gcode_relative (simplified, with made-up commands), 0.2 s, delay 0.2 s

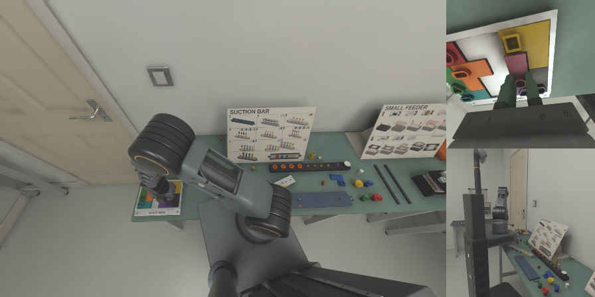R 292 327 38, 0 0 -100, -27 -96 0, 20. Base. Camera 7 146 785, 52 -16 -84, -30 -95 0

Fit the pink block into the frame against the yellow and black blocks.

G91 G1 X0.6 Y-0.5 Z-2.8 A0.0 B0.0 C0.0 S0.0
